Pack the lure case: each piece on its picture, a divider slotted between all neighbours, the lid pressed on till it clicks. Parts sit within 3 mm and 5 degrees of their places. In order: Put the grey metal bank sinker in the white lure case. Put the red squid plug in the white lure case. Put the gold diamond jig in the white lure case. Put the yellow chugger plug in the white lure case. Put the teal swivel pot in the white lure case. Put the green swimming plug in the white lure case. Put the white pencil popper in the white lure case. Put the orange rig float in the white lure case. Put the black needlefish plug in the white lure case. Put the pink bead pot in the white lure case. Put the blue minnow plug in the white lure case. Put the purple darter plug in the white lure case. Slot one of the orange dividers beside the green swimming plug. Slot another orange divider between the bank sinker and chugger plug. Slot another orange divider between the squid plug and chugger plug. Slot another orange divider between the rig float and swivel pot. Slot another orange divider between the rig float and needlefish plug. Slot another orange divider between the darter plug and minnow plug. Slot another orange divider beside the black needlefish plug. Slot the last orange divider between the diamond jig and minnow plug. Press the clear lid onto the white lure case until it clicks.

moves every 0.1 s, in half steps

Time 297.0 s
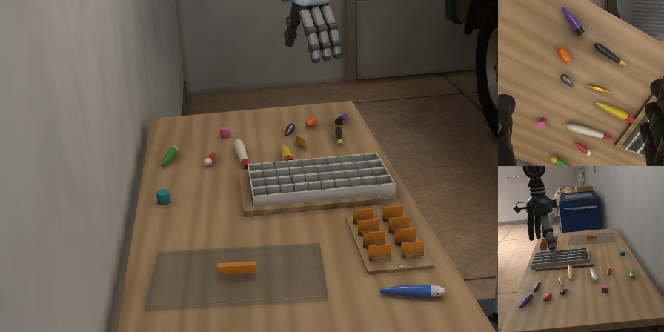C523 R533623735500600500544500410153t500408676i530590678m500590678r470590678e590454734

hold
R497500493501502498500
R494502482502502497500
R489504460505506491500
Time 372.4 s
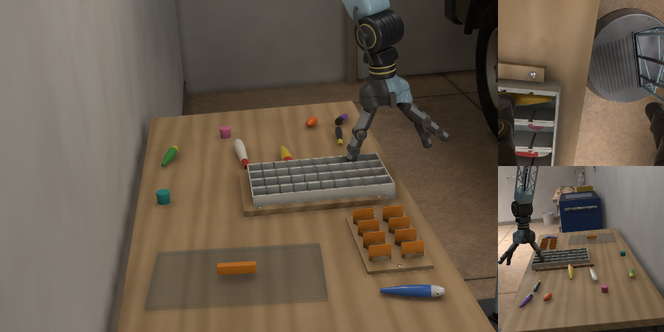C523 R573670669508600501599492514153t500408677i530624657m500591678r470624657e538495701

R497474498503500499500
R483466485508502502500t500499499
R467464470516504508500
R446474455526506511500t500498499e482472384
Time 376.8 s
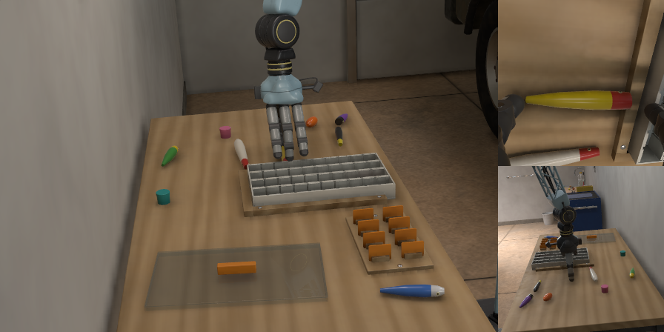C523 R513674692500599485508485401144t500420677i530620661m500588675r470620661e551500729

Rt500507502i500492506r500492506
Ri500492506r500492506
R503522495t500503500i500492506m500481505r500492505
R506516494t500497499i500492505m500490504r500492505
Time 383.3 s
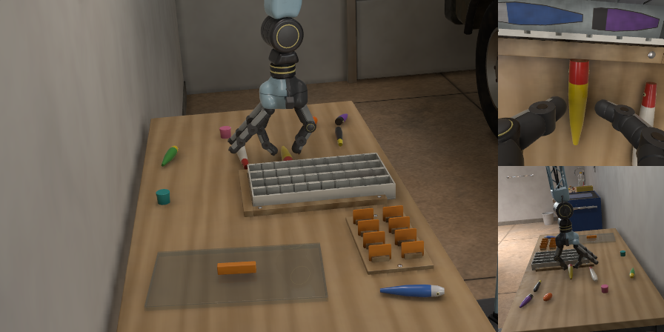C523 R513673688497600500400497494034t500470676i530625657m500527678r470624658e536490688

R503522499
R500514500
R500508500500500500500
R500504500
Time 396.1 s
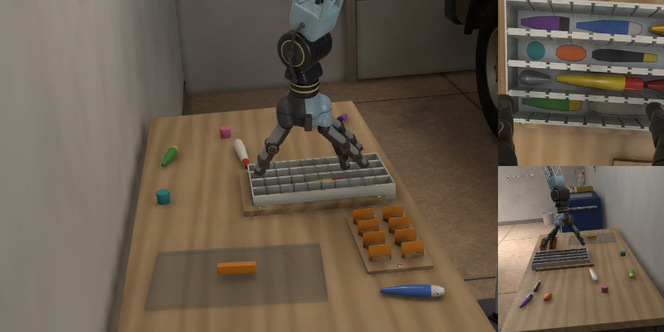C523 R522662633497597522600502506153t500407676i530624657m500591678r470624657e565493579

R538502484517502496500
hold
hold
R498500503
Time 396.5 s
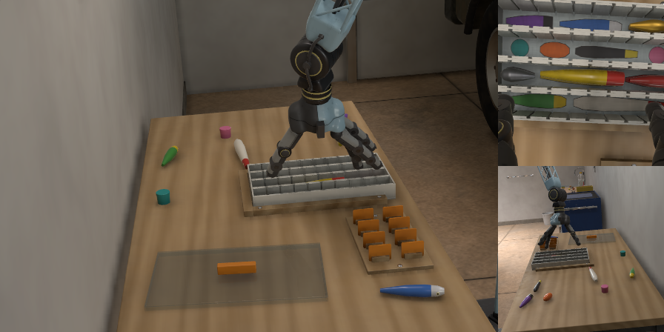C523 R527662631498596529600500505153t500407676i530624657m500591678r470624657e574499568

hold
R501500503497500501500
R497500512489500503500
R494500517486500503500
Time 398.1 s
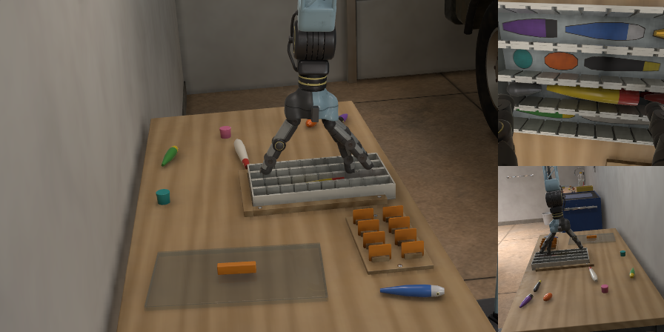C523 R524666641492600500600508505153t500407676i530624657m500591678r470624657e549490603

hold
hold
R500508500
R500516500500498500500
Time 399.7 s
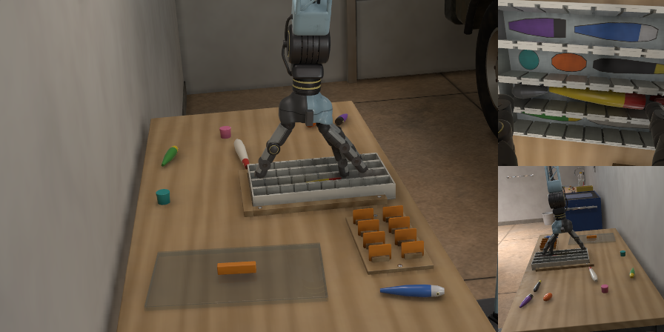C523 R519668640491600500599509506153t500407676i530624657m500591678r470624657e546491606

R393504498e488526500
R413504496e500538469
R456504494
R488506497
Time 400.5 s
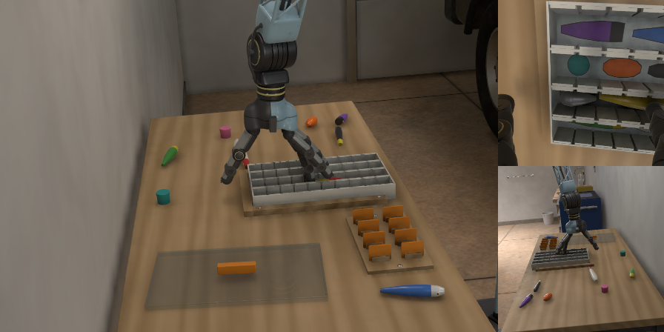C523 R502670640492600500600508506153t500407676i530624657m500591678r470624657e545497605

hold
hold
R503500499
R506500499
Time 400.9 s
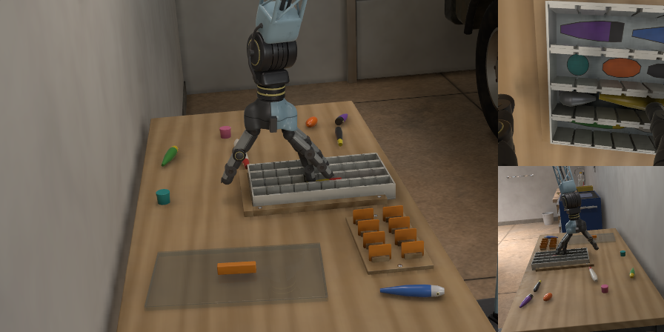C523 R502670640492600500600508506153t500407676i530624657m500591678r470624657e545497605

R508500498m500499500
R508500498
hold
hold
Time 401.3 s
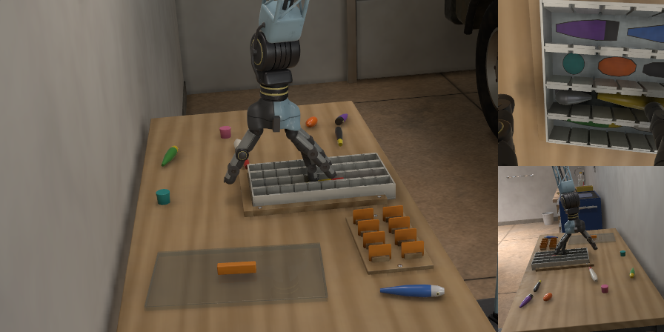C523 R504670639492600500600508506153t500407676i530624657m500590678r470624657e545496605

R500498500
R500492500
R500482500
R504470498502500501500m500501500
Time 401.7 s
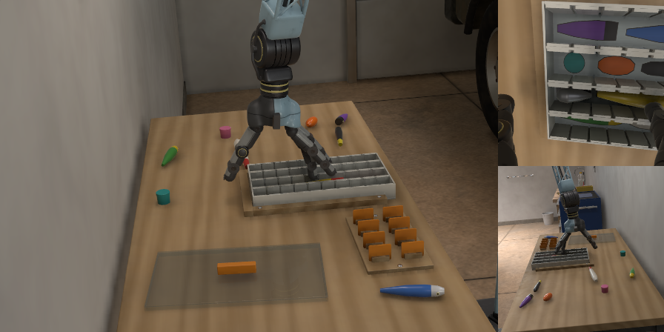C523 R504667639492600500599508506153t500407676i530624657m500590678r470624657e545495605

R525464490510500499500
R548466480518500497500
R564480472525502494500e562492411
R569494472526502492500e565508406
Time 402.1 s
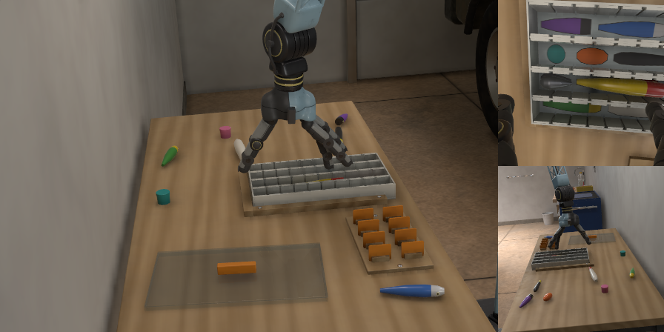C523 R514662635494599512600505506153t500407676i530624657m500591678r470624657e554490594

R570504475528502493500e571528396
R564506476525500494500
R556502478521500496500
R536502487515500498500
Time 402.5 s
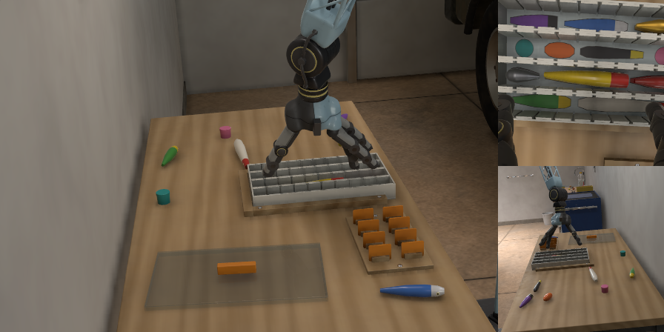C523 R527662631498596527600501506153t500407676i530624657m500591678r470624657e569495574

R515500495
hold
hold
R487498502498508499500t500501500m500499500
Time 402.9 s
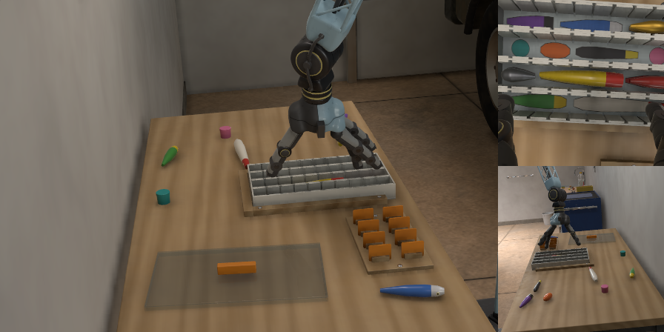C523 R527662631498596529600500506153t500407676i530624657m500591678r470624657e574498568

R472494504497516498500t500505500m500495500
R446490507493528496500t500508500m500492500
R425486510490540494500t500510500m500490500
R407488513487548494500t500510499m500490499
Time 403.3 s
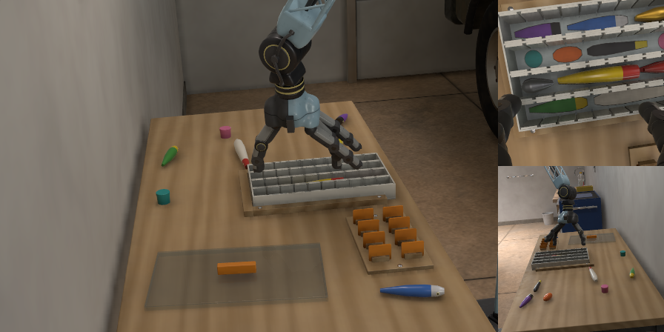C523 R515660632507597523598497483141t500417677i530624657m500581678r470624657e571503569

R401494516485552493500t500509499m500490499
R398498517484554495500t500507499m500490500
R399500515482554498500t500506499m500490500
R399500515483554501500t500506500m500489500
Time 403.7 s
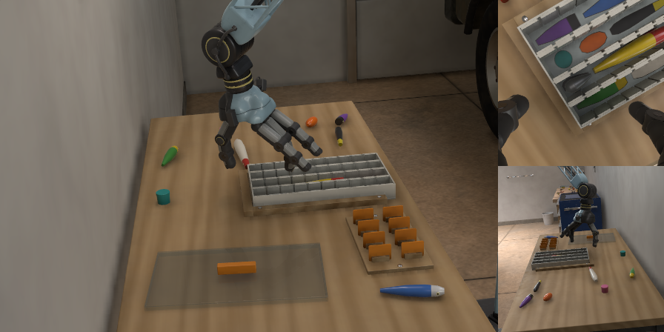C523 R495659635517598508584490447119t500425676i530624657m500568678r470624657e556511581

R399500515483554501500t500507500m500489500
R399500515483554504500t500508500m500489500
R399500515482554506500t500509500m500489500
R402500515483552508500t500509500m500488500
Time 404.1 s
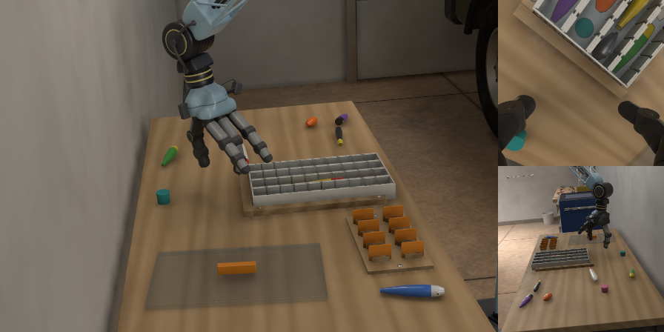C523 R474659638515598492559484421098t500434676i530624657m500554678r470624657e544518597

R402502515483552508500t500509500m500488500
R401502512485554509500t500509500m500488500
R404504514485554512500t500509500m500488500
R412506514487550513500t500509500m500488500
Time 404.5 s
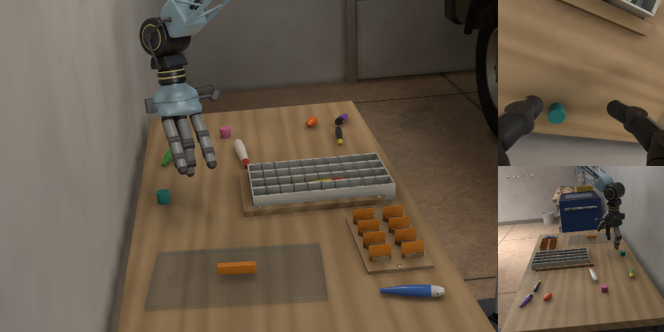C523 R454660640504598479526478406074t500443676i530624657m500540678r470624657e536524610

R423506511490544513500t500509500m500489500
R438508506492532509500t500510500m500495500
R456506503495522509500t500511500m500496500
R476502501t500512500
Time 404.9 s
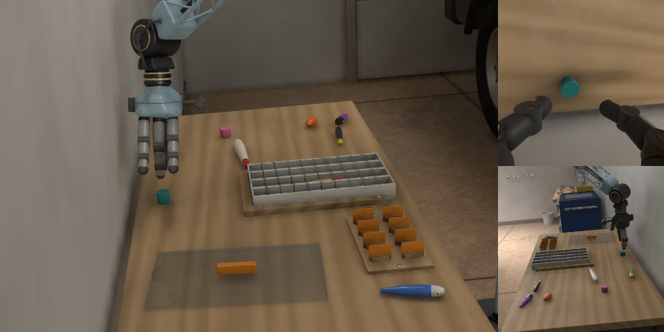C523 R443661642494596474507475404055t500454676i530624657m500532678r470624657e532528618

R491500499t500512500
Rt500501500m500499500
Rt500504499i500498502m500491498r500498502
Rt500502500i500501500m500500501r500501500
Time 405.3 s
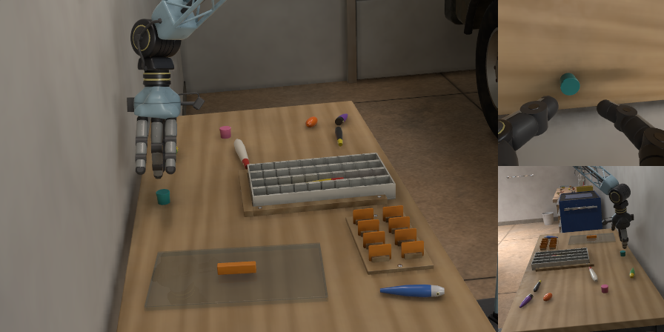C523 R442661642493596474507475404043t500461676i530624657m500527677r470624658e532528618

R500510500t500505500i500501500m500501501
R502522501t500505500m500504501
R501542503t500504499i500499501m500496498r500499501
R500552504t500502500m500501500r500500499
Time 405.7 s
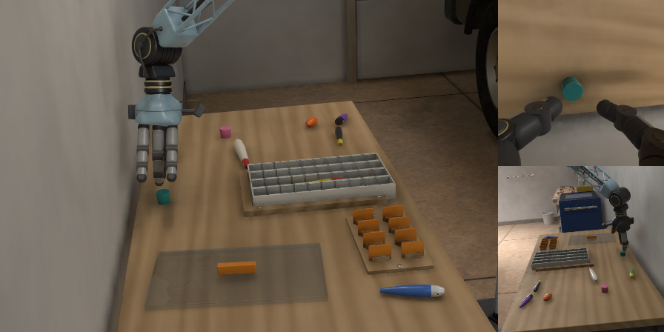C523 R442667642493596474508475404039t500466675i530625657m500528677r470624658e532531619

R502548504
R502534501r500502498
R503524499t500501500r500503497
R500522500m500498500
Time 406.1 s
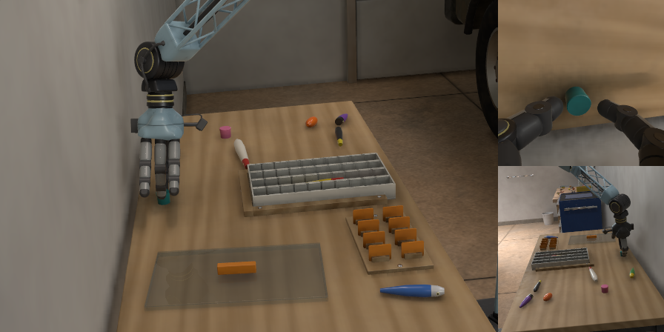C523 R443674642493596474508475404041t500466676i530625657m500531678r470621660e531538621

R500518500
R500510500t500504499i500499501m500493498r500502498
Rt500506499i500495504m500489497r500499501
R501506498t500509498i500491507m500486496r500495504
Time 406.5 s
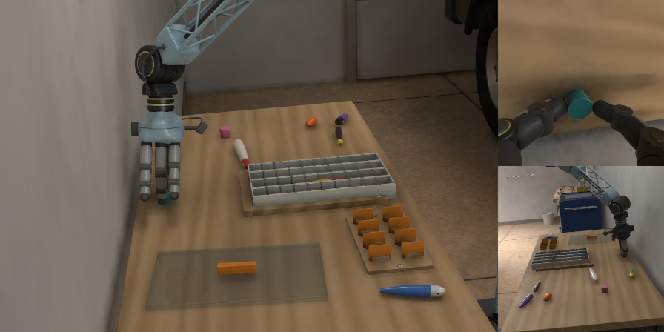C523 R442676642493597475508475403029t500471675i530621660m500523676r470619662e531539621

Rt500508499i500492507m500488497r500493505
Rt500498502i500505495m500507502r500506495
Rm500503502r500509492
R502502501t500501500i500503498m500497499r500505496
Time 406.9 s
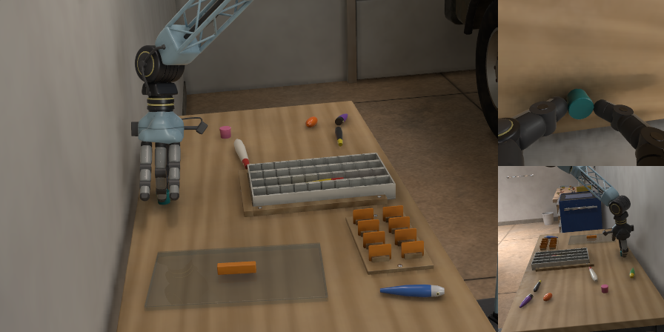C523 R442675642493596475508475403031t500472675i530622659m500525678r470621660e531539621

R501502503i500494505m500494499r500497502
Rt500502500m500494499r500496503
Rr500497502
Rm500495499
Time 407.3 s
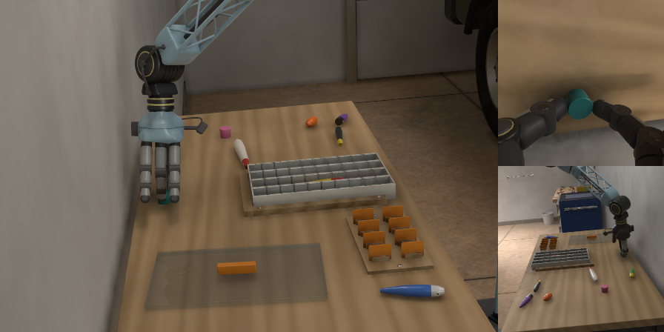C523 R442676643493596474508475403028t500473675i530611668m500523678r470612668e531539621

R502502501t500502500i500503498m500494499r500502499
R508500502r500503498
R512498503
R511494502
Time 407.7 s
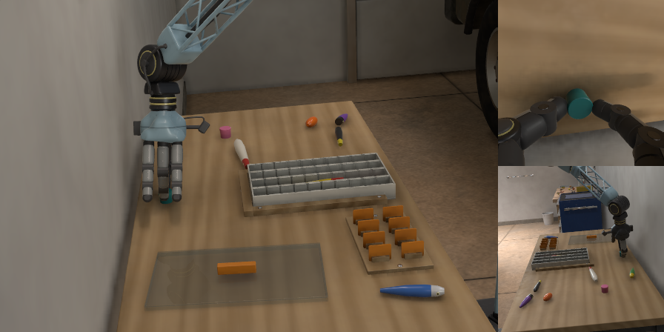C523 R444675643493596474508475404027t500472676i530614666m500523678r470614666e531538621

R504484500
R503466499500504500500
R507450500500510500500e506448487
R529440502500528500500
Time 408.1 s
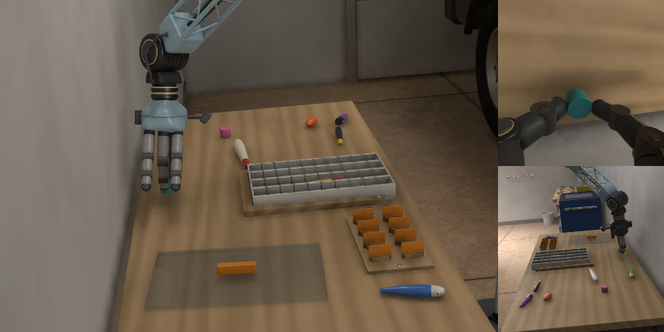C523 R445668643491596474503475403027t500472676i530614666m500522678r470614666e532532619

R557440507500546500500
R584454509500562500500
R599472511501570498500
R612488513499578497500
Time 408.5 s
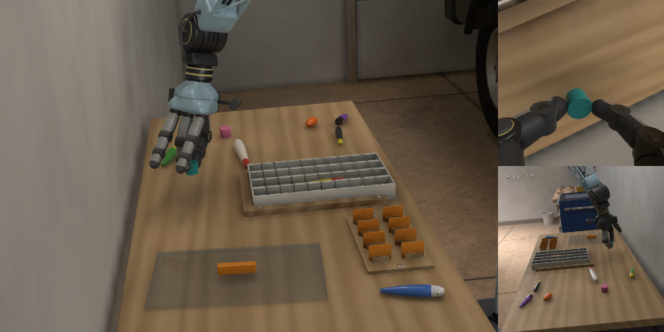C523 R462660645481596480460474412027t500472676i530614666m500522678r470614666e538513609

R619494512501586498500
R626500512501590498500
R626504512501590498500e543458445
R621510513501586498500
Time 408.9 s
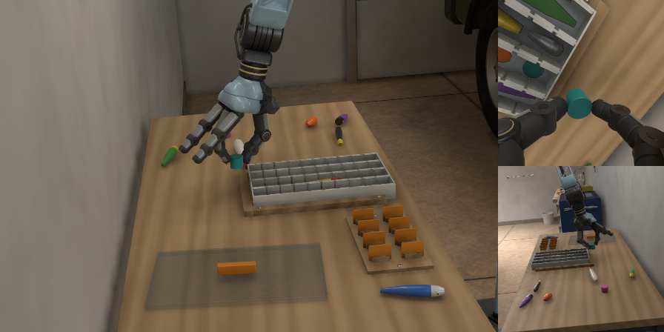C523 R488660648473596495415473454027t500472676i530614666m500522678r470614666e547501598

R610514512501580498500
R586514508501562498500
R557512507501542498500e514496481
R528508503501522498500e507498493
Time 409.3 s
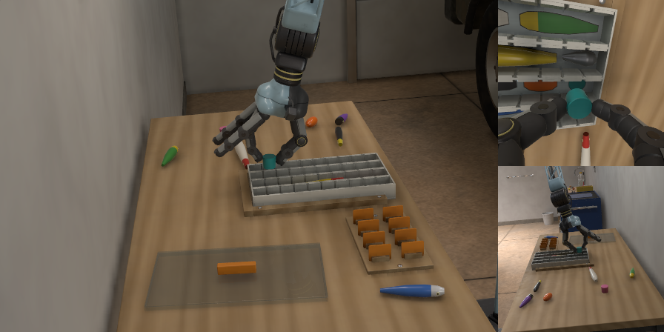C523 R504662650473596506404474491027t500472676i530614666m500522678r470614666e552498592

R511504502e502496501
Re500498500
hold
hold
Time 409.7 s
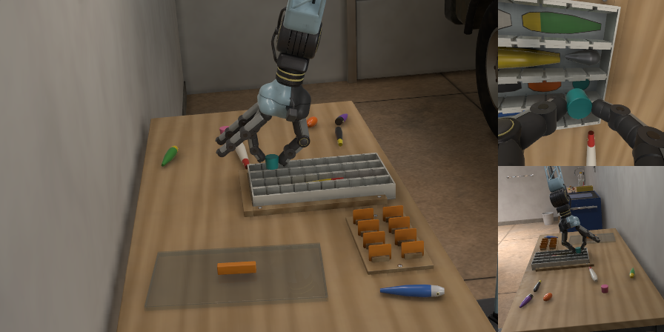C523 R504662650474596507404474493027t500472676i530614666m500522678r470614666e553498591

R498510499
R497526501499500497500
R497540501500500496500
R496542502t500503499m500496499
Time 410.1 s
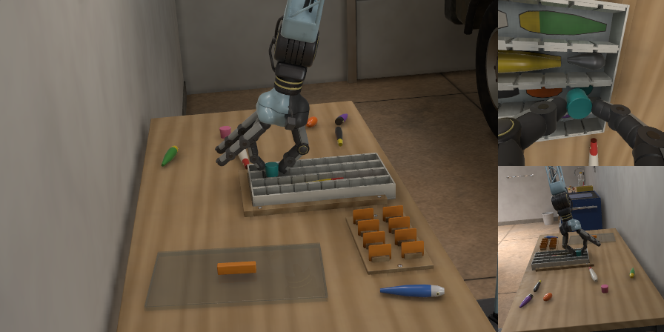C523 R504668651476597507403476492027t500472676i530614666m500522678r470614666e550501593

R497536501t500502499m500498499
R500528500t500499500m500499500
R500520500m500501500
R500512500t500499500
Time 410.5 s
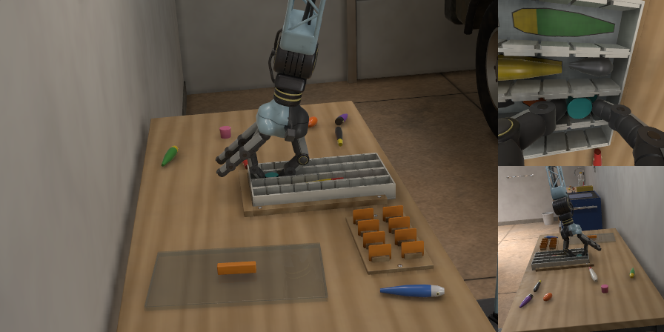C523 R503674651476597507403476492030t500471676i530614666m500523678r470614666e549507593

Rt500499500m500501500
Rt500498500m500502500
R504496500499500506500t500498500
R507492500498500518500i500501499m500502500r500501499
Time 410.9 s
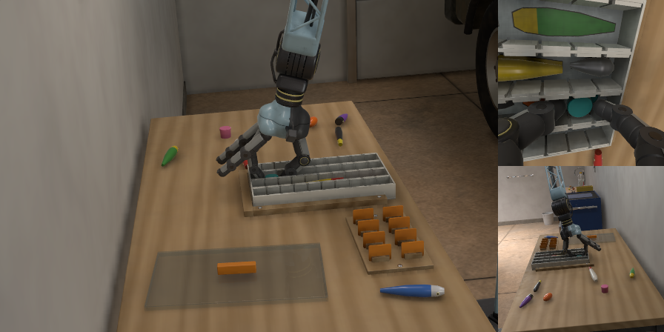C523 R504674651473596507404473493033t500469676i530614666m500525678r470614666e549509591

R511486497498498527500i500506495m500503500r500506495e559566405
R513486498500496535500t500501500
R511490502499496539500i500505496r500505496
R505498503500498531500i500505496r500505496
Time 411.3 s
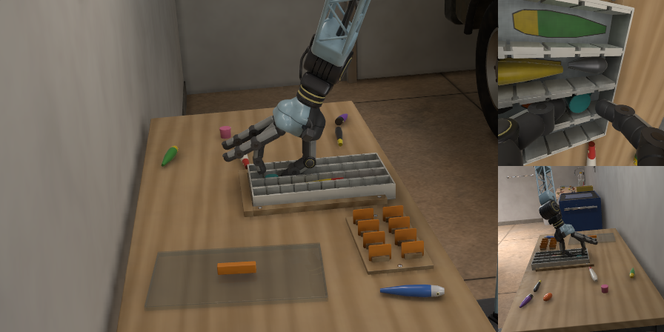C523 R506671650451587505413452491035t500469676i530617664m500528678r470616664e562525572

R499504502i500505496r500505496
R496508502500500504500i500505496r500505496
R496508502i500505495r500505495
R491504499i500504496r500505496
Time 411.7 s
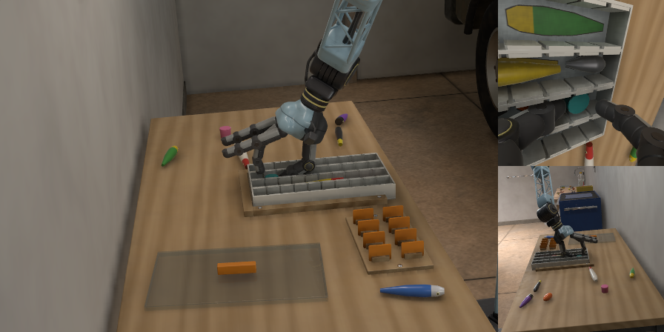C523 R505672650448585505415449491035t500470676i530621660m500528678r470621661e564531569

R482500498i500504496
R477500500
R479500499r500504496e494498506
R489500498e499502502
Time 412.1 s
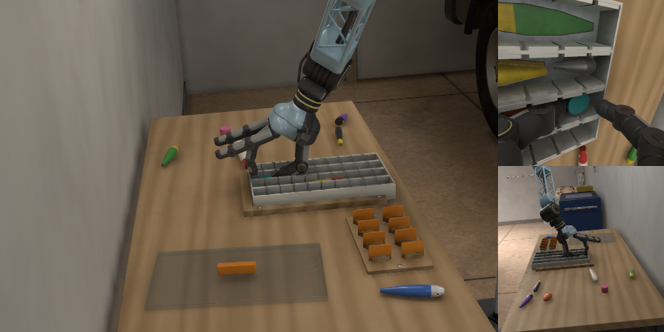C523 R501672650448585505415449491035t500470676i530621660m500528678r470622659e563530571

Re500500500
Rr500504496
R499498502
hold
hold
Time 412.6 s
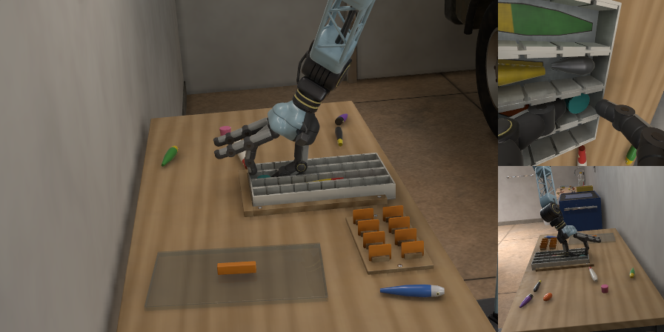C523 R500672650448585505415449491035t500470676i530621660m500528678r470622660e563530571

R500488500
R502474501
R498454503500496500500e499458506
R490442513499492497500t500499500m500502500e491444515
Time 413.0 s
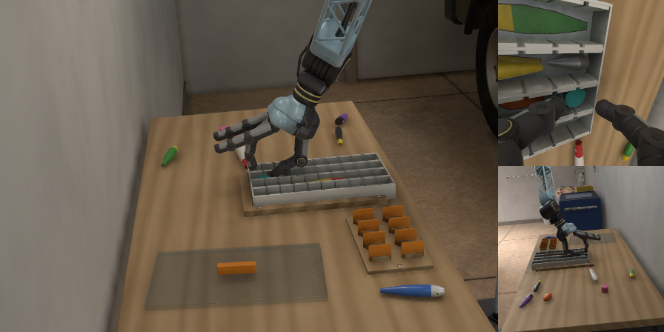C523 R501667650448585504415449490035t500470676i530621660m500528678r470622660e563525571

R467448531499480490500t500495500m500505500e461444549
R444464553501468484500t500492500m500508500e434454581
R424482571501458479500t500489500i500505496m500510500e416478606
R414494579501452479500t500488500m500511500e420514603
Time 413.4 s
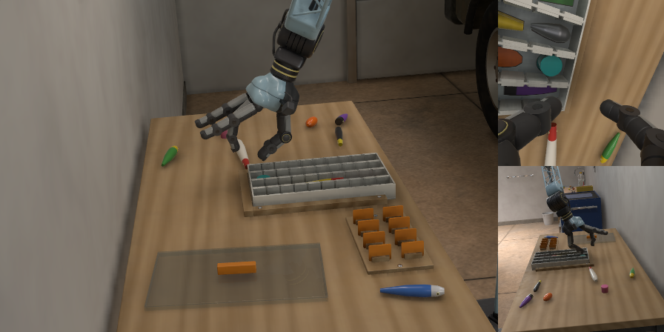C523 R491659659456590495414457472049t500463676i530622660m500535679r470622660e552517585

R406500583505448477500t500488500m500512500e427538600
R402500587507444476500t500488500i500501499m500512500e433548602
R401496589509444477500t500488500m500512500e439552603
R406500588511444479500t500487500m500512500
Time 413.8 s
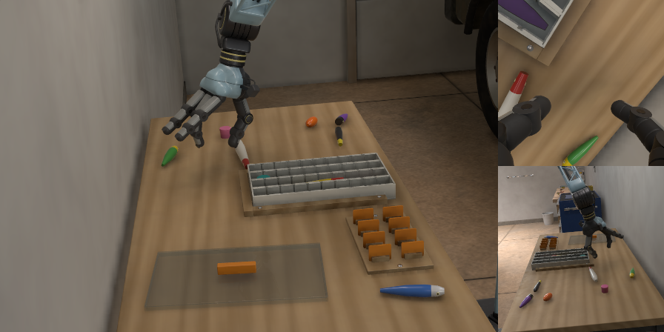C523 R471659677476596486426473439076t500450676i530625657m500549679r470622660e538526606

R411502579513446482500t500487500m500512500
R414504574514450485500t500487500m500512500
R417506571515452488500t500488500m500512499
R418512569516452489500t500491500
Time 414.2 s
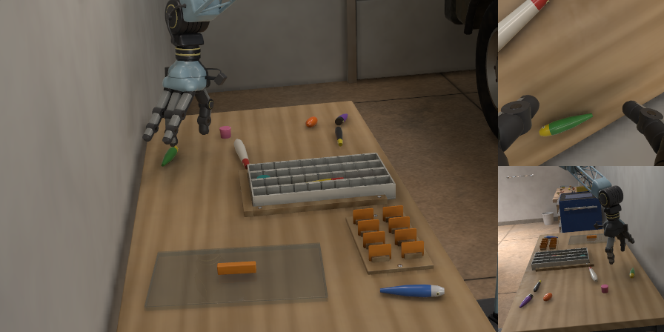C523 R454660693494599491451489413105t500435676i530625657m500564679r470622660e530539625

R422516565517454492500
R439516549514466497500m500502500
R460510531508478498500
R477504514504488500500
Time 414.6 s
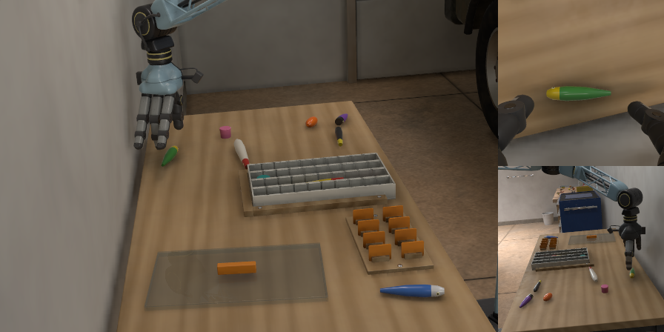C523 R441663704501600499475500403115t500431676i530625657m500568678r470622660e527550640

hold
hold
hold
hold
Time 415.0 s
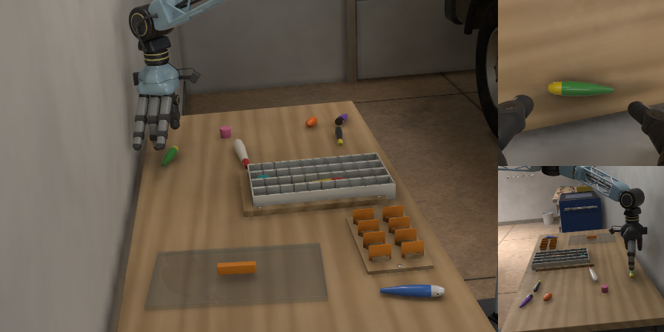C523 R440663705501600500477500403115t500430676i530625657m500569678r470622660e527551642

R500510500
R500524500
R501542498
R499552497
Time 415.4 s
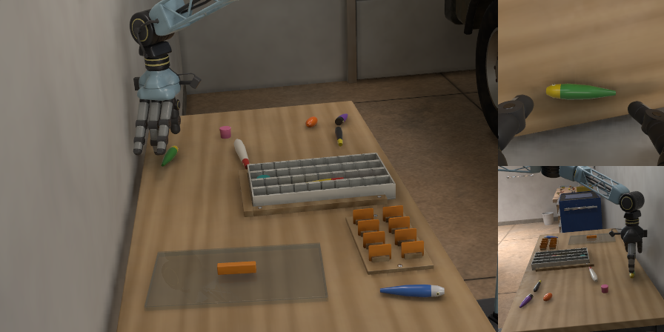C523 R440668705500600500477500403115t500430676i530625657m500569678r470622660e527554643

R501548498
R500534500
R500524500
R501522498t500502500m500498500r500503497
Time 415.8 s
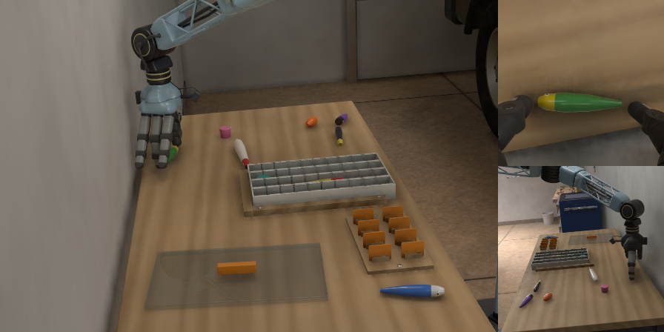C523 R440676704501600500477500403115t500430676i530625657m500569678r470622660e528559646

R501516498t500503500i500499501m500497500
R500508500t500506500i500497503m500492501r500501499
R502506501t500499500i500499500m500499501r500504497
Rt500502500i500499500m500492501r500503497
